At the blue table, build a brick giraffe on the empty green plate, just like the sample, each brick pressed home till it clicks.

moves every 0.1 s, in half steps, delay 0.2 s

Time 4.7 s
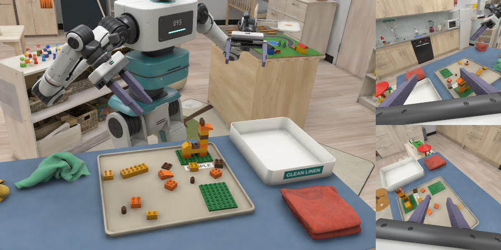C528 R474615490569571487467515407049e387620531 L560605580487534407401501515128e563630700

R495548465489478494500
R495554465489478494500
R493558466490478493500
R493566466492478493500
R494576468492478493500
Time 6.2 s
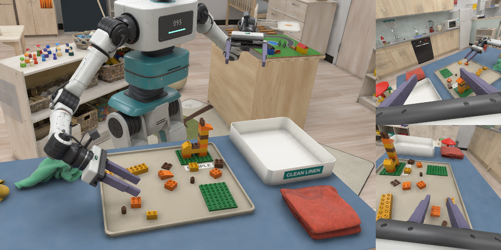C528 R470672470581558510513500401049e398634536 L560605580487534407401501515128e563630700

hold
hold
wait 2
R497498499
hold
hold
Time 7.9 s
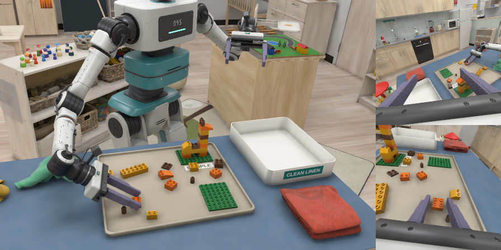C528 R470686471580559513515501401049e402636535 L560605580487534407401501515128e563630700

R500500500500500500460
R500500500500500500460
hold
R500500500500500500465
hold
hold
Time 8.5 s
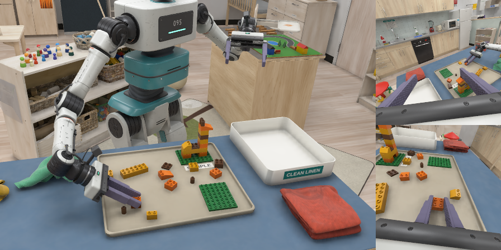C528 R470686471580559513515501401031e402636535 L560605580487534407401501515128e563630700

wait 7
R508484503
R519466509
R543464515500498500500
R566470524500496500500e517512503
R587476530500496500500e528518503
R594482531500496500500e531518501
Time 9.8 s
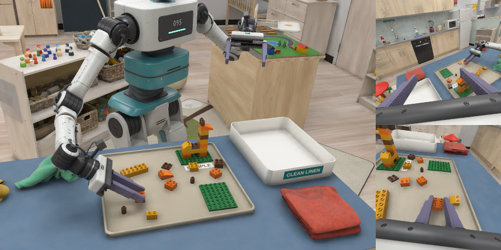C528 R475680473580559513515501401030e401636536 L560605580487534407401501515128e563630700

R597486532499496498500
R598488534499496498500
R598490534500496500500
R598492534500496500500
R598494534e557514495
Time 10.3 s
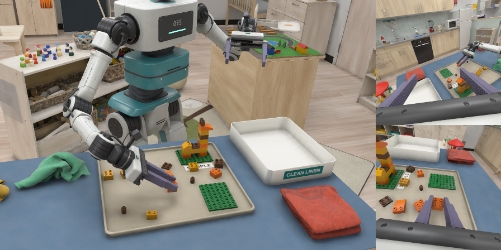C528 R500676481579559516519500402030e410641535 L560605580487534407401501515128e563630700

R595496533501496497500e561514498
R584500529e556510496
R570504522500498500500e547506498
R550508517
R529514511500498500500
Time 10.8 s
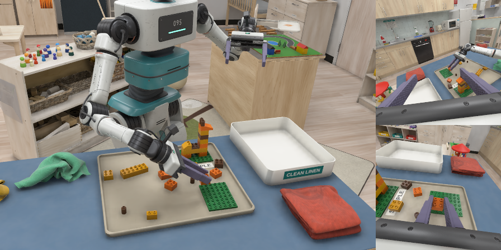C528 R527675490579559519523501403030e425644534 L560605580487534407401501515128e563630700

R511510506
hold
hold
hold
R499516498
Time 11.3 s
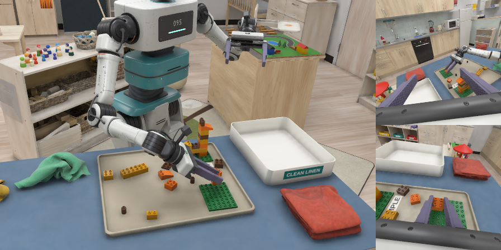C528 R534677493578559520524501403030e430644534 L560605580487534407401501515128e563630700

R499530498
R500530500
R500522500498502501500
R500514500
R500512500500500500500
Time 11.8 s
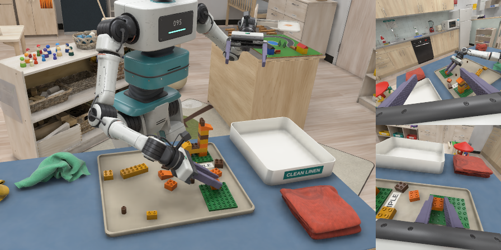C528 R534682492578559520524501403030e431645534 L560605580487534407401501515128e563630700

R498514501
R499516503501500502500
R499522503500500504500
R497526504501498506500
R497522504
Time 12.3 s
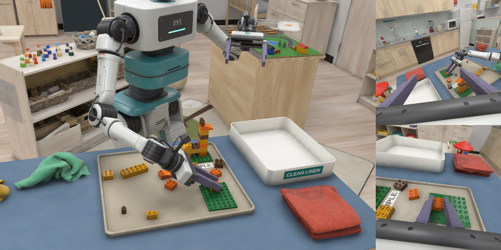C528 R534684492579559519524500403030e431645535 L560605580487534407401501515128e563630700

hold
hold
R499512503501500502500
R500504500500500500511
R500502500
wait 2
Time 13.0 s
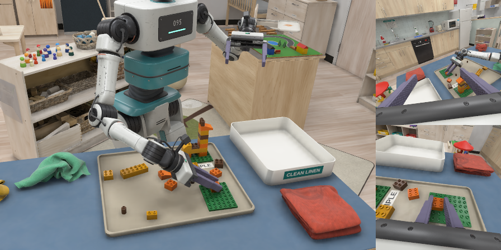C528 R534684492579559519524500403030e431645535 L560605580487534407401501515128e563630700

hold
hold
R500480500
R497460499500502500500e494500501
R480456500500514500500
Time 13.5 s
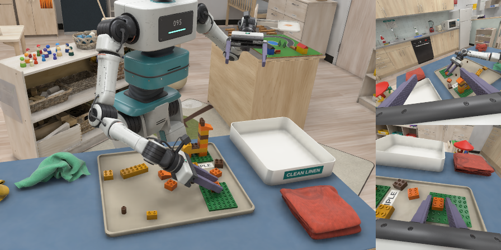C528 R534684492578559520524500403041e431645535 L560605580487534407401501515128e563630700

R461466503501526497507
R452476501501532497500
R449486500501532497500
R449490500499532498500
R449494500499534498500
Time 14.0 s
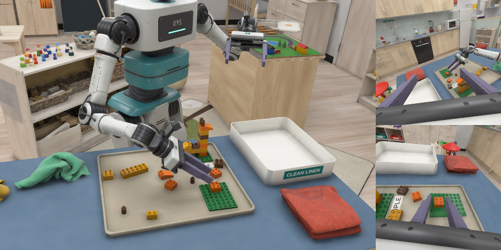C528 R527675492581558506507500400041e420647541 L560605580486534407401501515128e563630700

R447494500501534497500e464512574
R446496499501534497500
R446498499499534498500
R447500500499532498500
R445500501499532498500
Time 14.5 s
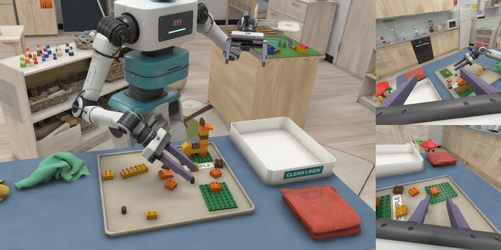C528 R511673492579556477472500404048e408650560 L560605580487534407401501515128e563630700

R447504500499532498500
R458510500499526498500
R471514500499518498500
R487512500
R497504499498502501500
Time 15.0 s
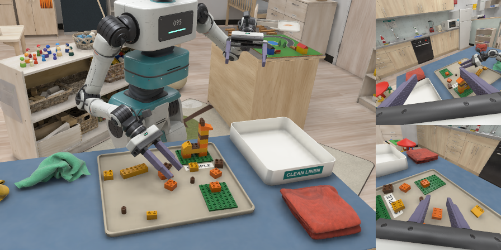C528 R498674493571555456447500415048e406651581 L560605580487534407401501515128e563630700

hold
hold
R500520500
R498542501
R498546501502500499500
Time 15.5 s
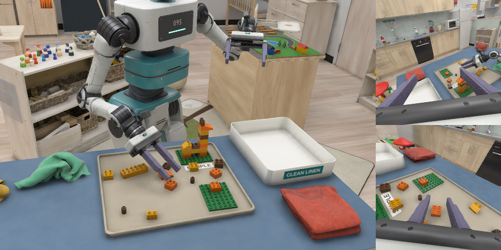C528 R497676492570554453445499417048e406651584 L560605580487534407401501515128e563630700

R500536500
R500524500
R500514500
hold
R500502500
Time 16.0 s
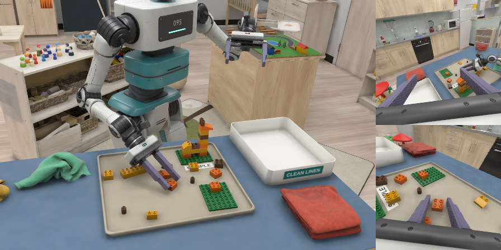C528 R496685493570554454445500417048e406651585 L560605580487534407401501515128e563630700

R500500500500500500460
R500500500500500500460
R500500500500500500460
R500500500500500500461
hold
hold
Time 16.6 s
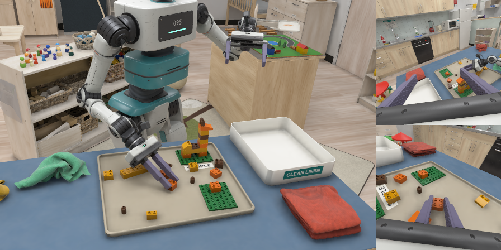C528 R496686493570554454445500417030e406651585 L560605580487534407401501515128e563630700

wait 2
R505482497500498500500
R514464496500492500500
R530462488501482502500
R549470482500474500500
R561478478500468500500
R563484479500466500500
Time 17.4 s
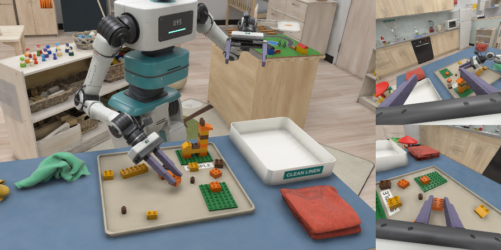C528 R500680491573555459451500413031e405651578 L560605580487534407401501515128e563630700

R561488478500466500500e528490403
R558490477500466500500e537488410
R559490479500466500500e545484413
R559492479500466500500e555482419
R558496477500468500500
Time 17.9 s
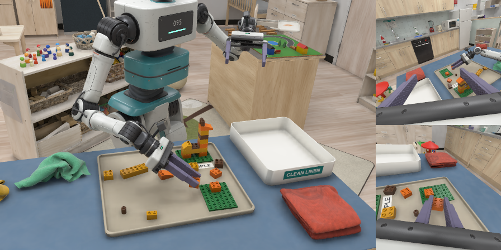C528 R518675484582555486484500401030e411649551 L560605580487534407401501515128e563630700

R558498477500468500500
R554498479500468500500
R548500480500472500500
R535508486500480500500
R523514492500486500500
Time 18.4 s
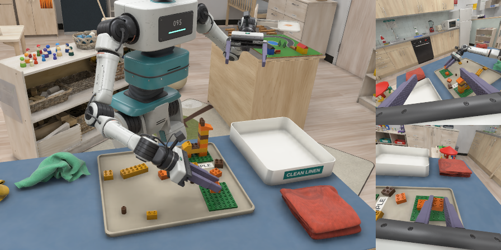C528 R534674478583554513515501401030e429642530 L560605580487534407401501515128e563630700

R512512497
hold
hold
hold
hold
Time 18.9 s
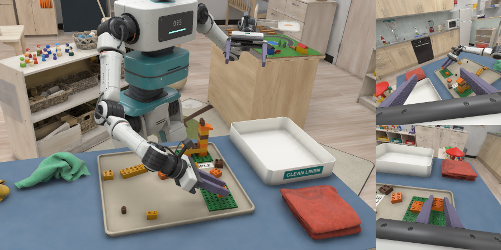C528 R538676477581554520524501403030e439637524 L560605580487534407401501515128e563630700

hold
R499516498
R499530498498500501500
R500530500
R500524500
R500516500
R500510500
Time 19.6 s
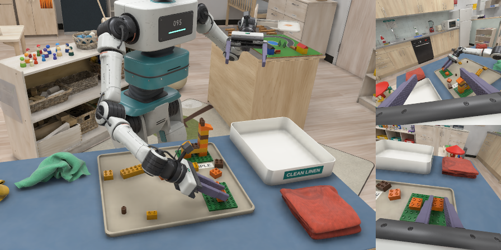C528 R538681477581555520524500403030e440637524 L560605580487534407401501515128e563630700

R498512501501500502500
R499518503502500504500
R497524504
R497528504501500506500
hold
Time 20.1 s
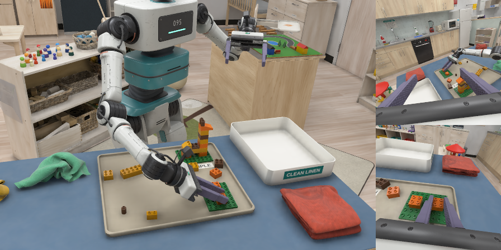C528 R538683477581555520524500403030e441637524 L560605580487534407401501515128e563630700

hold
hold
R499512503501500502500
R498504501501500502511
R500502500
R500502500500500500500
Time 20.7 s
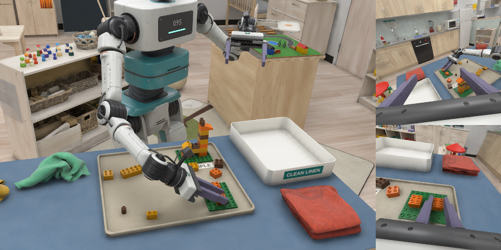C528 R538684477581555520523501403030e441637524 L560605580487534407401501515128e563630700

hold
hold
hold
R498476501
R492456502499504503500e480506505
R471462509498514510500
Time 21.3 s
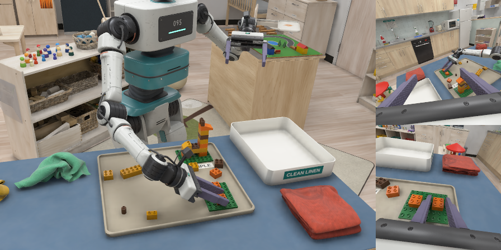C528 R538684477581555520523501403041e441637524 L560605580487534407401501515128e563630700

R449476519499524516540
R437486525498530519540
R436490528498530519540
R436492528500530518540e429506533
R436494528501530517540e441506534
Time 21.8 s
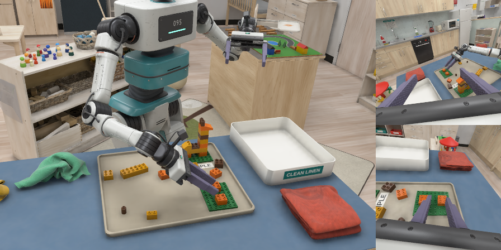C528 R530677479578562508510501401041e424641530 L560605580486534407401501515128e563630700

R436496528504530518540e448502531
R434498529505530520532e456500529
R434500529505532520500
R434500529507532519500
R432502530508530518500
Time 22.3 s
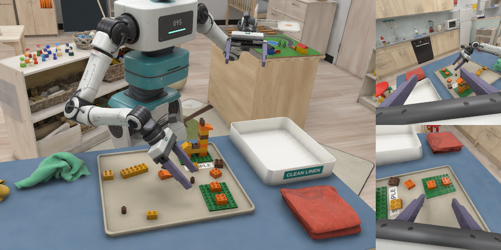C528 R510675488563577485478500402081e408642539 L560605580486534407401501515128e563630700

R432502530508530518500
R431502532510530517500
R431502532511532519500
R432504534513532518500e491504519
R434504533514530516500
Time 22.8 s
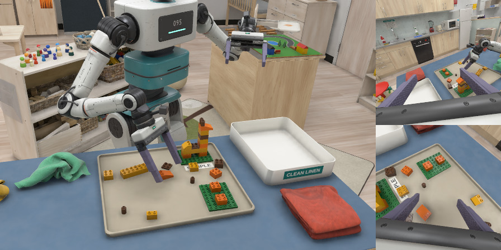C528 R491675496543587475450500413112e400642546 L560605580487534407401501515128e563630700

R432504534514530516500e476486505
R432504534514530516500e461468487
R432504534516530515500e456460481
R438506533515528513500e457460485
R453510526511522510500e465462487
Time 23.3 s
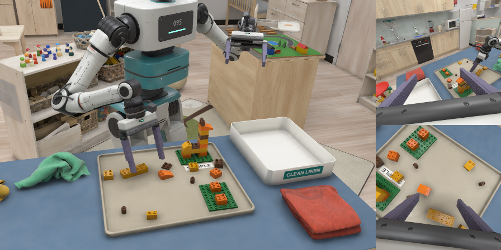C528 R472675505522595476426500432112e393639549 L560605580487534407401501515128e563630700

R468514517510516507500e473470490
R484510508e486484493
Re495494498
hold
hold
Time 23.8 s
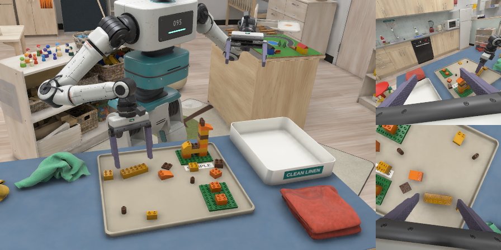C528 R461678511511598483415500447112e384630547 L560605580487534407401501515128e563630700

hold
R500522500
R500544500
R500544500
R500534500
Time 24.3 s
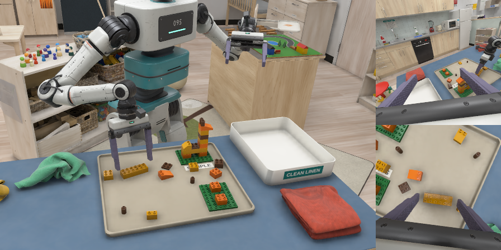C528 R461681512511598483415500447112e384630547 L560605580487534407401501515128e563630700

R500524500
R500516500
hold
hold
hold
